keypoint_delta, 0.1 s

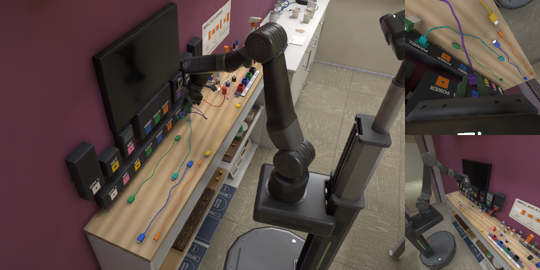R -82 897 1141, -39 90 -17, 40 0 -92, 19. Base. Camera 1113, 0 67 74, 100 0 0

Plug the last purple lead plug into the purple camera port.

R522467527506499500485499532 B500500500
